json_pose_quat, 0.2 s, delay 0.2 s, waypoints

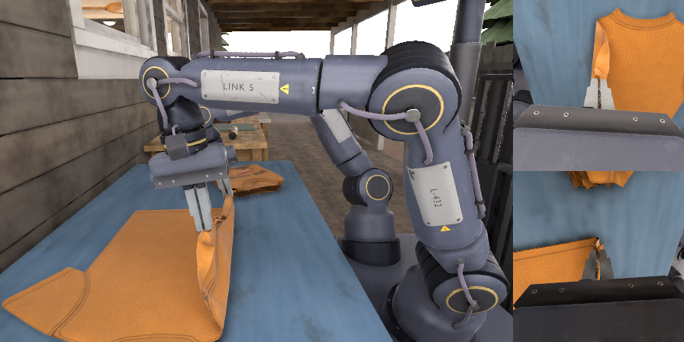R 462 -186 59, -28 1 -96, -96 0 28, 4. L 480 171 140, -14 0 -99, 99 -1 -14, 3. Base. Camera 409 644 363, -3 -96 -28, -100 4 -2
{"right": {"position": [0.462, -0.186, 0.059], "rotation": [0.098, 0.699, -0.701, -0.102], "gripper": 0.004}, "left": {"position": [0.480, 0.171, 0.140], "rotation": [0.049, -0.707, -0.703, 0.051], "gripper": 0.003}, "base": [0.000, 0.000, 0.000]}

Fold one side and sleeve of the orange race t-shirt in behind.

{"right": {"position": [0.477, -0.186, 0.055], "rotation": [0.109, 0.698, -0.699, -0.110], "gripper": 0.005}, "left": {"position": [0.524, 0.172, 0.124], "rotation": [0.046, -0.708, -0.704, 0.047], "gripper": 0.000}, "base": [0.000, 0.001, 0.000]}
